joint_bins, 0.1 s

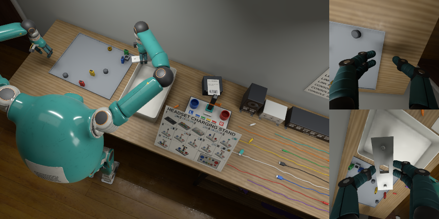R joints 117 73 -93 89 -70 88 19, 516 -284 267, -1 -2 -100, -94 -35 2, 35, tips 0 -26 144, 12 26 146, -12 26 146. L joints 100 82 -90 102 -80 76 124, 477 334 152, 0 0 -100, 9 100 0, 37, tips 0 28 145, 12 -27 147, -12 -26 146. Torso joints 458. Base. Camera -337 -526 1492, 42 4 -91, 21 -98 6

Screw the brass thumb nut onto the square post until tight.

128 128 128 127 128 128 127 40 128 128 128 128 128 128 128 128 128 128 127 128 128 128 128 128 75 128 128 128 128 128 128 128 128 128 128 129 126 126
